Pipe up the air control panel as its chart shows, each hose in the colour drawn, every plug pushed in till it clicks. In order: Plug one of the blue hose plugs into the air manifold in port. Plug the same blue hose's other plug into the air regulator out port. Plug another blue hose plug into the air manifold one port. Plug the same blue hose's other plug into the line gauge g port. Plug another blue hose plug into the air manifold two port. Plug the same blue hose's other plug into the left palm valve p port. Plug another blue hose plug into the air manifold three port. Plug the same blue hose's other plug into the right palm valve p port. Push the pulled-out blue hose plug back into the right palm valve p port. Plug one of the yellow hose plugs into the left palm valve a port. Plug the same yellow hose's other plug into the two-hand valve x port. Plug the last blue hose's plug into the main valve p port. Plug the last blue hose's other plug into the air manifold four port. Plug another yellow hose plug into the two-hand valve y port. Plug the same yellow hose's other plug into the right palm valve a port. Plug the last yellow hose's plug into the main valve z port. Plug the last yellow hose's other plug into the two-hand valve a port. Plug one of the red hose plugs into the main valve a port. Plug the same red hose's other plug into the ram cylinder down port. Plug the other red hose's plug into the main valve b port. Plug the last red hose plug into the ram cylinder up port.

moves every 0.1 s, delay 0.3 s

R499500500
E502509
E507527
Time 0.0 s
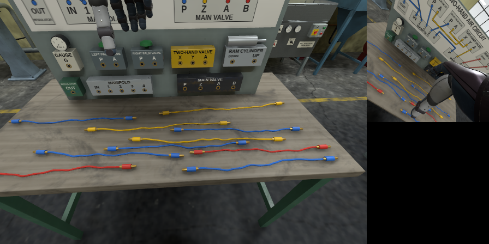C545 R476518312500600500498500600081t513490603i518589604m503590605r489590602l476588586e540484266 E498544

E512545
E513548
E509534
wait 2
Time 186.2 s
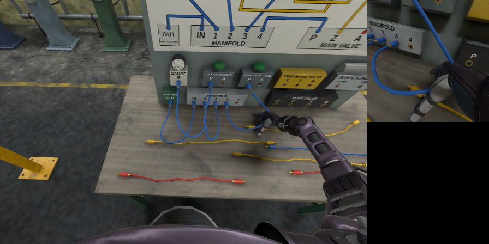C556 R582657353449586507506496600068t514482600i513589604m505537562r492534555l482533549e593598266 E502556

R503482492499502513500t500504501
R499478492499502513500
R498476493499502513500
R497474495500501513500t501501500
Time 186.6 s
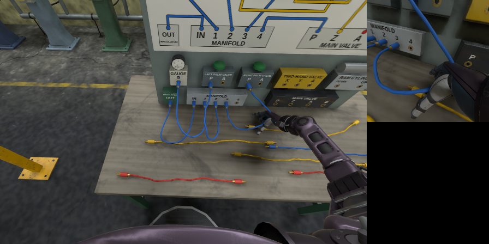C556 R582655352447585507507496600061t512490603i513589604m505537562r492534555l482532550e595596265 E502556

R497474495500500513500t501499499
R498474495500500513500t501497499
R498475495501501513500t500495498
R500475496501501514500t500495498
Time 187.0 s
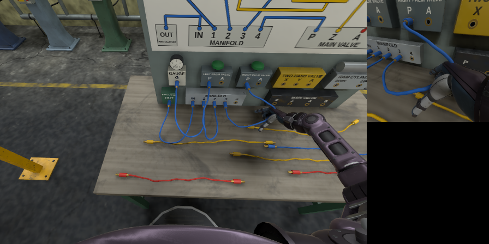C556 R579645350438578506508498600059t512491603i513589604m505537562r492534555l482532550e598593261 E502556

R501476496501500514500
R503478495501500514500
R504480495501500513500t501500500
R506481495501501512500t500502501
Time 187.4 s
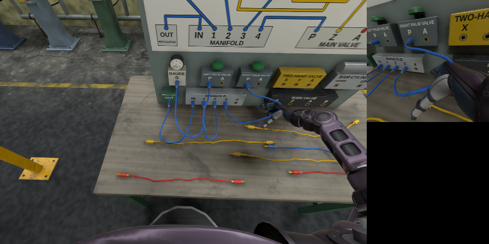C556 R578635348427567507509499600063t513487601i513589604m505537562r492534555l482532550e600592258 E502556

R509483494501501511500t500503502
R511484493501501510500t500503502
R513486493t500502502
R516489492
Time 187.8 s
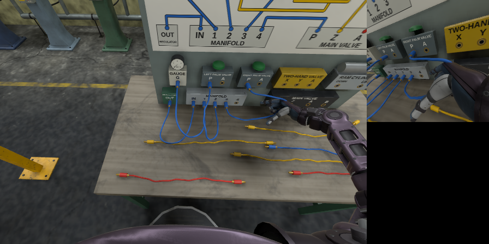C557 R578628347417556507508499600065t513486601i513589604m505537562r492534555l482532550e601591257 E502556

R519491491
R521491491m501500500e506493493
R521491492
R520493494
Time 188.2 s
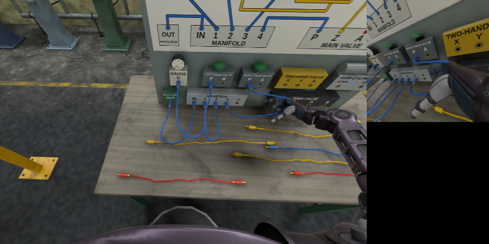C557 R580623345414550505506501600061t513489603i513589604m505537562r492534555l482532550e602591255 E502556

R504501497501500501500t500501500i500499500m500499500 B500500500
R503501498501501501500
hold
Rm500499500
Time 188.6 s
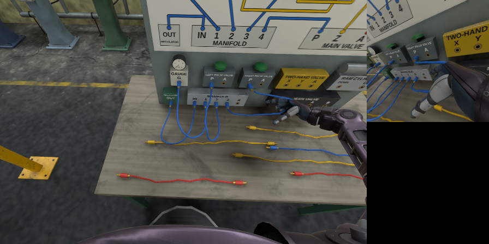C557 R582622343414551502504501600061t513489603i513589604m506537563r492534555l482532550e604589254 E502556

hold
hold
R504504496502504498500t500499500i500504499
R498512496502506494500
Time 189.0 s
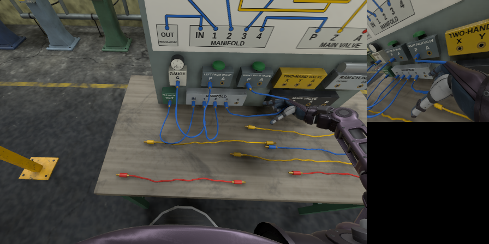C557 R579623344415552500502502600058t513490603i513585605m505537562r492534555l482532550e602589256 E502556

R494517495501506491500i500504499m499499501
R492518496501506491500
R489518497501506490500
R488518497501505491500m500501500
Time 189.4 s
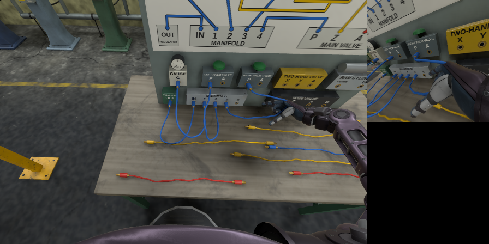C557 R578626343418556503504501600059t513490603i513587604m506537562r492534555l482532550e603589254 E502556

R491511498501503494500
R495504499m501501499
hold
hold
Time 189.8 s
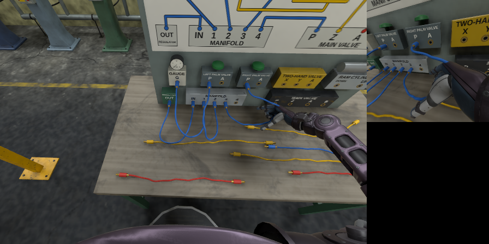C556 R574634343427567508511499599061t513489603i513589604m505536563r492534555l482532550e603589252 E502556

hold
hold
hold
Ri501500500m499500504
Ri504500500m499503519
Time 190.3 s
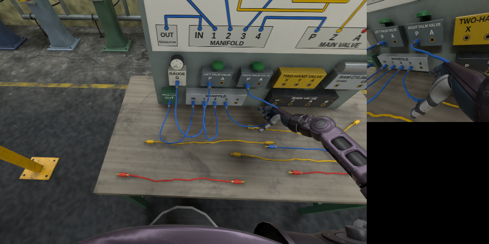C556 R573635343428569510512498599061t513489603i513589604m506537562r492534555l482532550e603589251 E502556

Ri506500500m499522536
Ri506500500m500544536
Rm501547521
Rm502531506
Rm501514500
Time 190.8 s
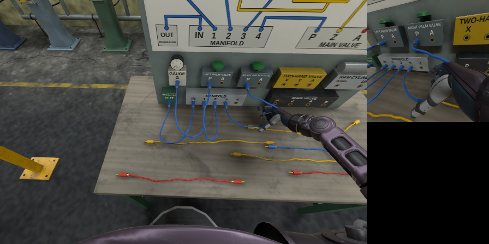C556 R573635343428569510512498599067t513489603i518589604m504548592r492534555l482532550e603589251 E502556

hold
R499500500499500498500
R502501500497503493500
R504503500496506488500
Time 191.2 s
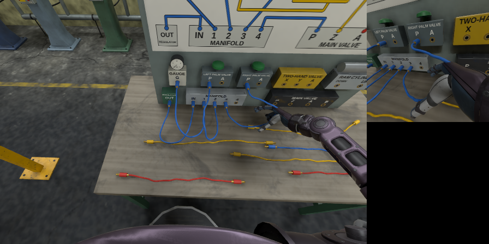C556 R573635343428569510512498599081t513489603i520589604m505589605r492534555l482532550e603589251 E502556

R506503500495508485500
R506503500495508484500
R506503500495507484500
R506504501494508483500
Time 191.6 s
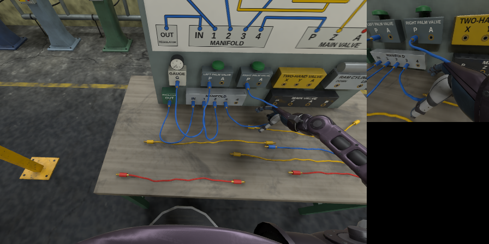C556 R575637343436576510517501598081t513489603i520589604m505589605r492534555l482532550e605585252 E502556

R506504501494508483500
R506504501495508483500
R506504501495508484500
R507504502495508484500
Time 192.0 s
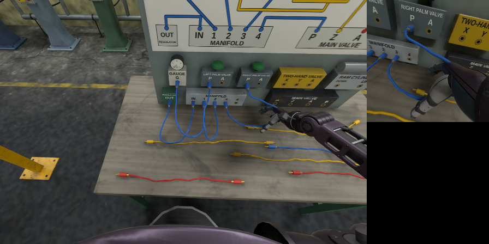C556 R578638343456589510528503596081t513489603i520589604m506589605r492534555l482532550e607580253 E502556

R507504502495508484500
R506505501495507485500
R507504500496506487500
R507503500497504490500
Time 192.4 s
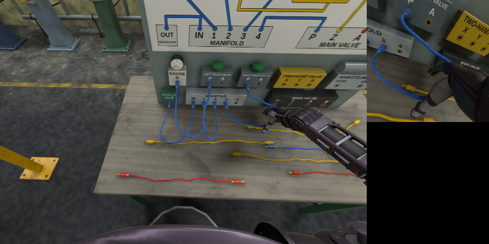C556 R582640344477597507539502592081t513489603i520589604m506589605r492534555l482532550e605583256 E502556

R508501499498502494500t499501500
R509500498
hold
hold
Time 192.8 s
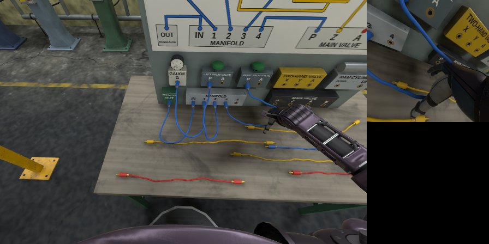C556 R586642344493600504546500589081t513489603i520589604m505589605r492534555l482532550e603585259 E502556

hold
R500500499
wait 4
Rt501500499
hold
Rt500499500
hold
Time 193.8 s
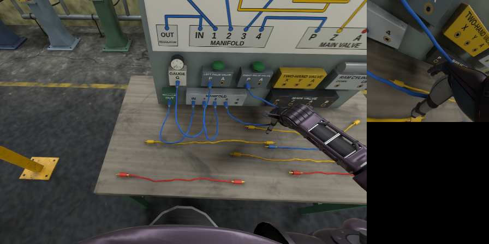C556 R588642344495600503546500589081t512490603i520589604m505589605r492534555l482532550e603585259 E502556

hold
hold
Rt500501500
hold
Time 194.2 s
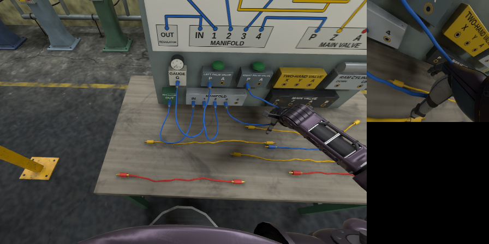C556 R588642344495600503546500589081t513488603i520589604m505589605r492534555l482532550e603585259 E502556

R502500498
R504500497t500501500
R506500496
R506501496
R505501497500501501500t500499500
hold
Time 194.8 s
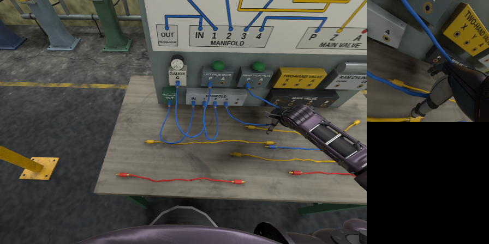C556 R589642343495600503546500589081t513490603i520589604m505589605r492534555l482532550e604585258 E502556

R503500498
hold
hold
R504501496
R507501495
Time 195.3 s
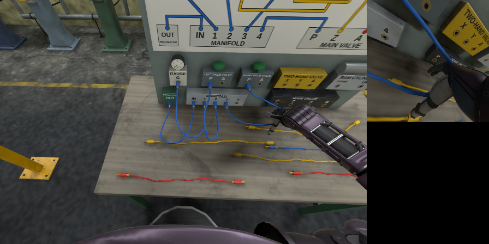C556 R590642343496600502547500588081t513489603i520589604m505589605r492534555l482532550e604584258 E502556

R508501495
R508501495
R507501495
hold
R506501496
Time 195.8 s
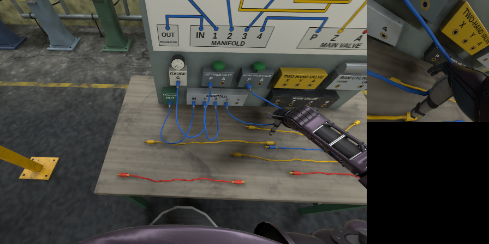C556 R592642342496600502546500589081t513489603i520589604m505589605r492534555l482532550e605584257 E502556

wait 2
R507501495
R509501494
R511502493
R512502493
hold
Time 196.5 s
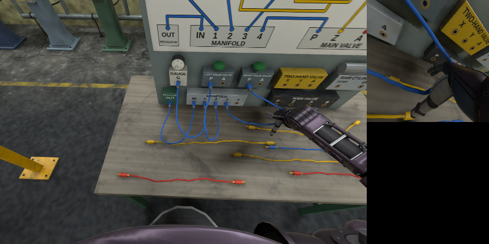C557 R593642341497600502546500589081t513489603i520589604m505589605r492534555l482532550e606583256 E502556

R510502494
hold
hold
hold
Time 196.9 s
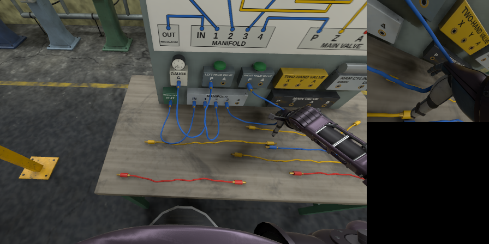C557 R594642341498600501546500589081t513489603i520589604m505589605r492534555l482532550e607582255 E502556

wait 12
R503500497
R496498501
R491496504
R488494505
R488493506504501501500
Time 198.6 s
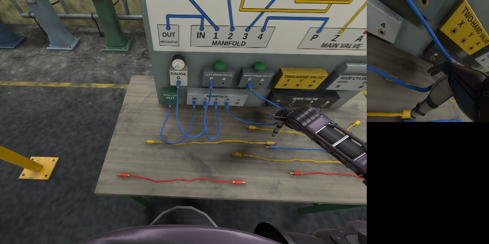C557 R594642341499600501546500589081t513489603i520589604m505589605r492534555l482532550e606583256 E502556

R489492507505501498500e498501504
R492491508507501495500
R495490508508501492500
R500490508510501489500
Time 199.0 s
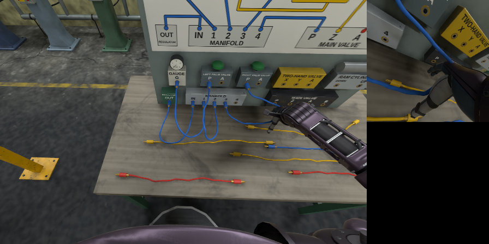C556 R588640344497600503547499588081t513489603i520589604m505589605r492534555l482532550e603584259 E502556

R503490508511501487500
R505490508513502485500t500501500
R506489508514502484500
R507490508514502484500
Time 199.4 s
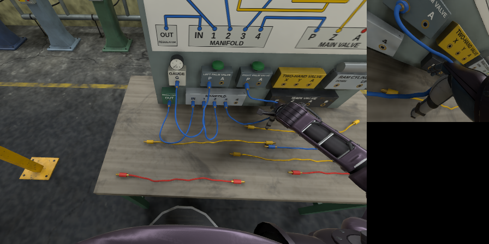C556 R587636347507599514547484587081t513489603i520589604m505589605r492534555l482532550e602586260 E502556

R507491508513502485500
R504494505508501490500
hold
Rt501501500
